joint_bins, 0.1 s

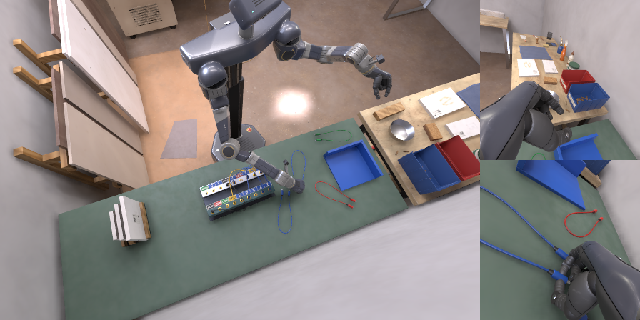R joints 14 52 -65 41 70 -43 -37, 629 -46 855, 1 0 -100, 65 76 1, 0, tips 17 36 105, 19 57 107, 7 44 66, -10 40 59, -21 40 54. L joints 67 69 -49 106 33 -89 98, 554 425 1283, 73 -23 -64, -30 -95 0, 14, tips 15 -26 124, 15 -67 126, 6 -43 74, -10 -40 66, -21 -39 59. Torso joints 694. Base. Camera 674 -502 2131, -27 21 -94, 59 81 1

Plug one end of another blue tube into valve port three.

129 128 128 129 128 128 128 1 128 128 128 128 128 128 128 128 127 128 128 128 128 128 128 128 128 128 128 128 128 128 38 128 128 128 128 128 128 128 128 128 128 128 128 128 128 128 128 128 128 128
